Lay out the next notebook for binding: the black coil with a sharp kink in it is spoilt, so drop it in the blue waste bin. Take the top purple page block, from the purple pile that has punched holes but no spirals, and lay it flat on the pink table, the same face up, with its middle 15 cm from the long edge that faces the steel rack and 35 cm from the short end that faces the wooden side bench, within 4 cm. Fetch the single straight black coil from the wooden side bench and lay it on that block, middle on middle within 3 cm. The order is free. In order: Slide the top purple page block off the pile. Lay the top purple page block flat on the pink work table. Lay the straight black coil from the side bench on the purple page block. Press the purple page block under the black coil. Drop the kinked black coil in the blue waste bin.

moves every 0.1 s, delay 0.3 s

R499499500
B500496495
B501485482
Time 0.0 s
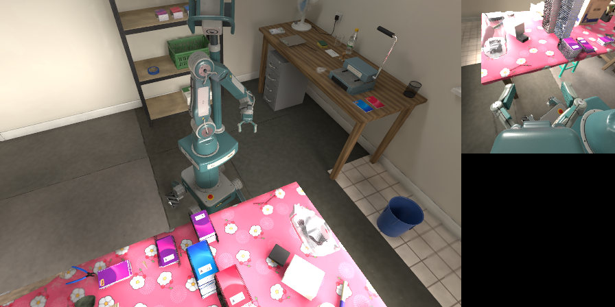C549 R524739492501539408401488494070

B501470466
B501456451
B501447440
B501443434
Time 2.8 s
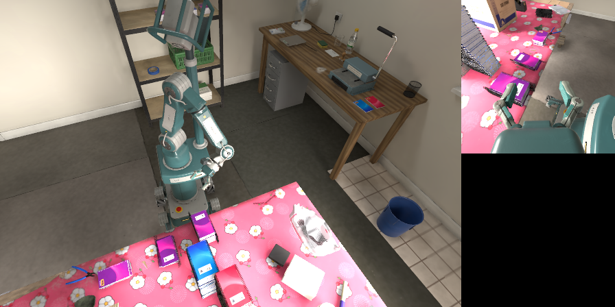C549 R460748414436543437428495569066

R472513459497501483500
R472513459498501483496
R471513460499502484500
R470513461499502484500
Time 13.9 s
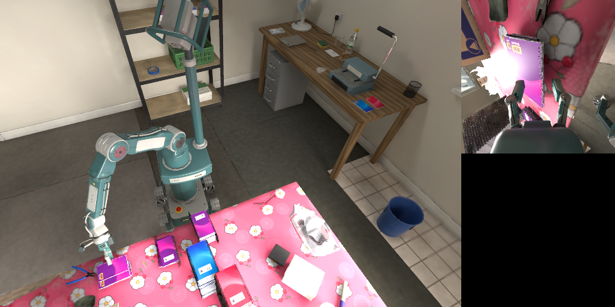C549 R362800349530568433473573563044

R503497497490500496500
R502494498495500498500
R501490500498500499484
R501488502
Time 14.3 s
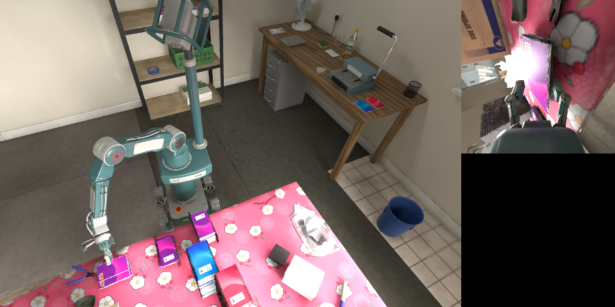C549 R363799347535550421480587546044

R500489502500500500472
R499491502
R499493503
R500495503
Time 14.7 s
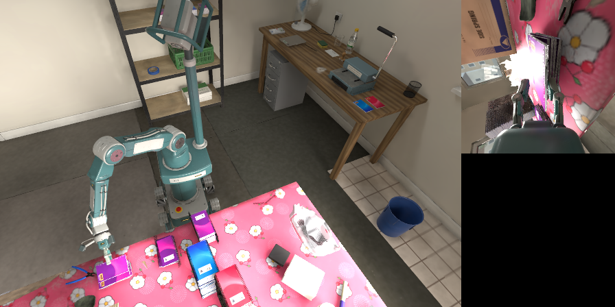C549 R363796347536545418482589542025

hold
hold
R501498501500500500487
hold
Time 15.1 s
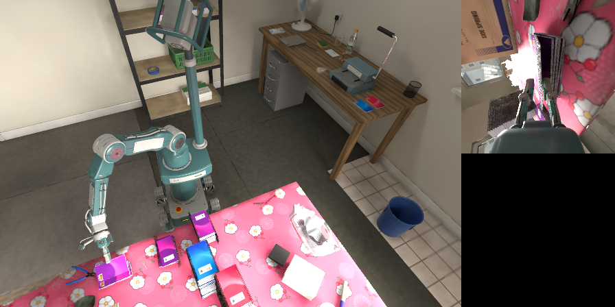C549 R363794347536546419482589542013

hold
R500499501
R500497501
R500489501
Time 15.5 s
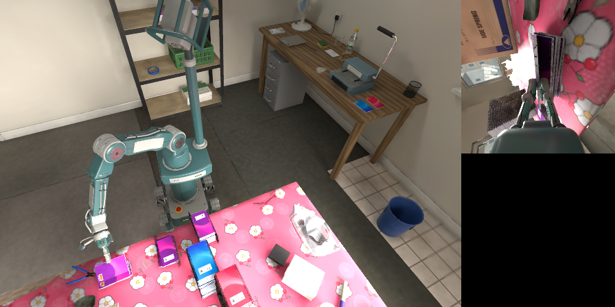C549 R363794347536546419482589542004

R501478501
R501463501
R501451501
R500445501
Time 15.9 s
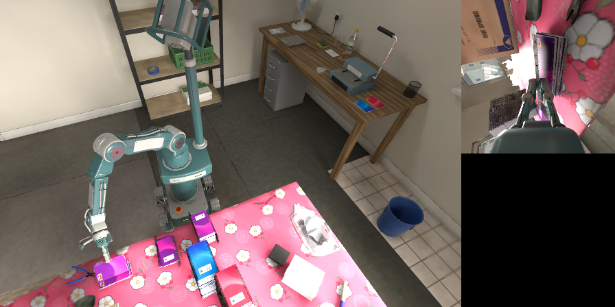C549 R363791347536546419482589542004

R500447501
R500457501
R501468501
R501483501
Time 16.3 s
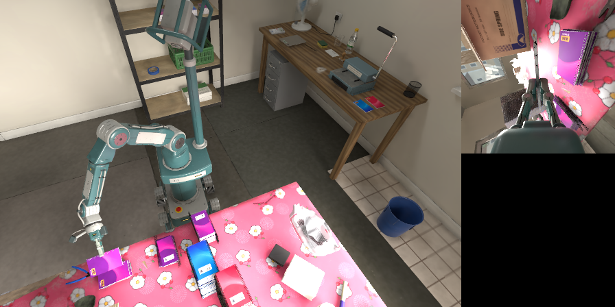C549 R363771347536546419482589542004

R501493501
hold
hold
hold
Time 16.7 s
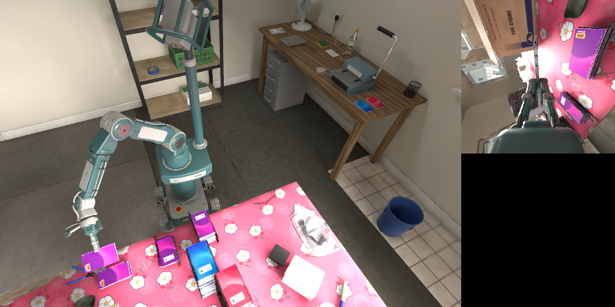C549 R363761347536546419482589542004

B498504504
B494512510
B489522517
B484531524
B480538530
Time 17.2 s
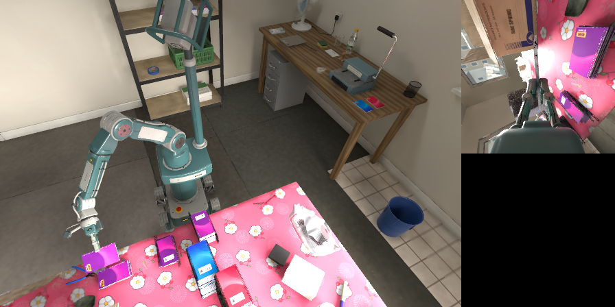C549 R364761348537546419482589542004

B476544535
B473549540
R500498501 B470552544
B468556548
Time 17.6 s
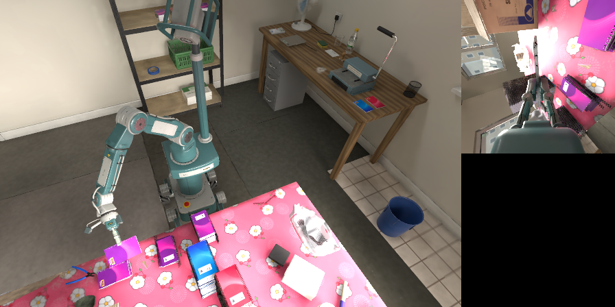C549 R383760354542546422479589541004

B467558549
B466559550
B466558549
B468557547
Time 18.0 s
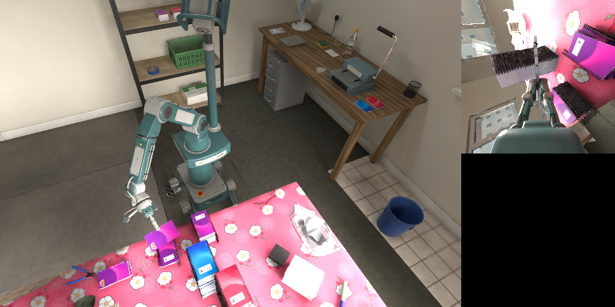C549 R425760371553546429473589537004

B470554545
B473549541
B476544537
B479538532
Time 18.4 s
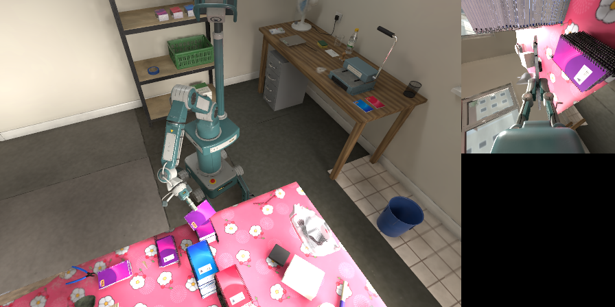C549 R462760395563546437468589533004

B483531526
B488523519
B493514512
hold
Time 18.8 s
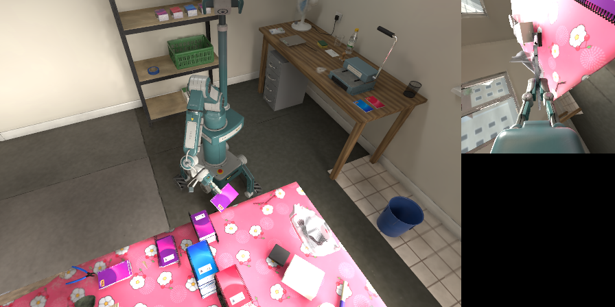C549 R487760415569546444464589529004

hold
hold
hold
hold
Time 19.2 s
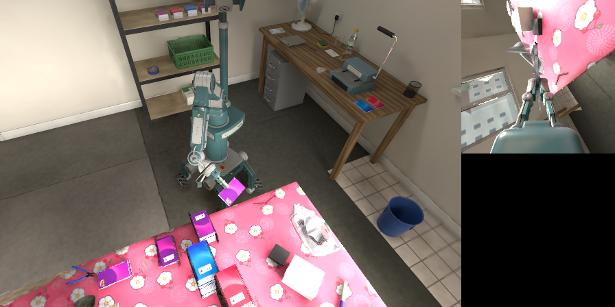C549 R494760421571546446464589528004

hold
hold
hold
hold
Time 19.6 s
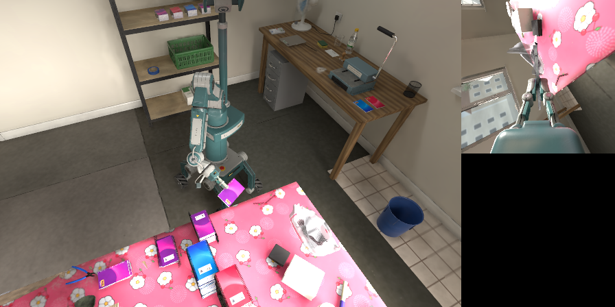C549 R493760420571546446464589528004

R508504497500503500500
R517510492499506500500
R527517487499510499500
R533521484499513499500
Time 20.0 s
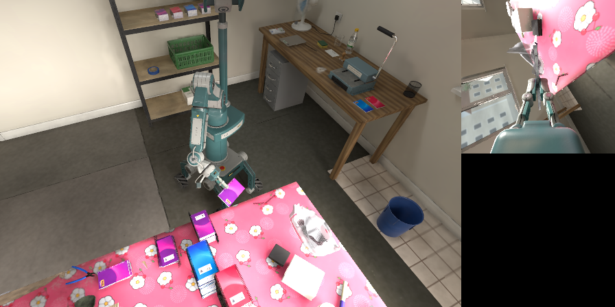C549 R493761420570546446464589528004

R536524482498513499500
R537524482498514500500
R537524482499514500500
R537525482499514499500
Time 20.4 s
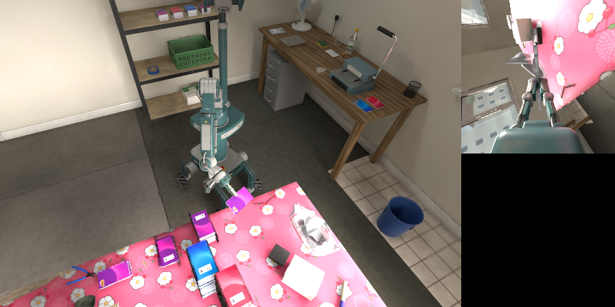C549 R506769413562544435470590532004

R534527483498514499500
R530529485498513499500
R520531490499511499500
R509531496499508500500
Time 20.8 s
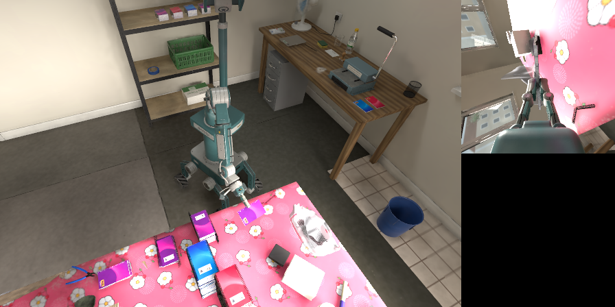C549 R522781404548542423478591536004

R502525500499505500500
R499518501499503500500
R499512501
R500508501500501500512
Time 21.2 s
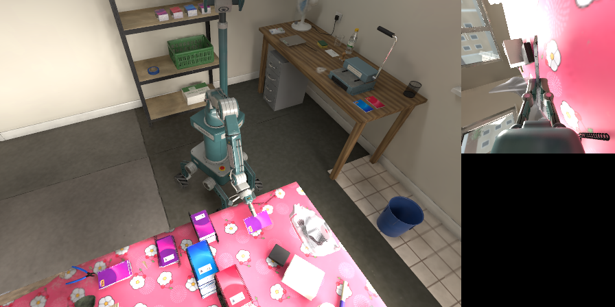C549 R529795400537541417483591538004

R500504501500500500500
hold
hold
R500498500500500500512
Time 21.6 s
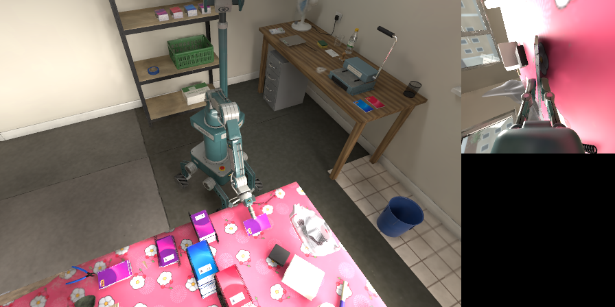C549 R529801400535541416484591538012

R500497499503500501500
R501497498506500503500
R501497499505500502500
hold
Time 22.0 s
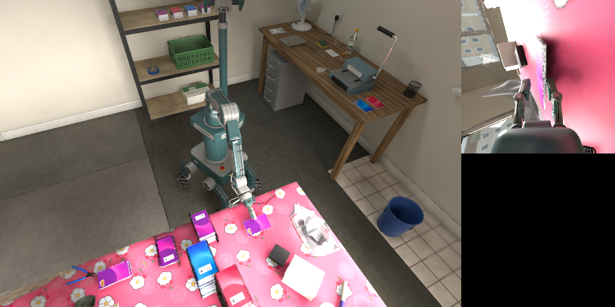C549 R529801400536541416484591538030

hold
hold
R499498503506500503500
R498499506512500506500
R497498509515500506500
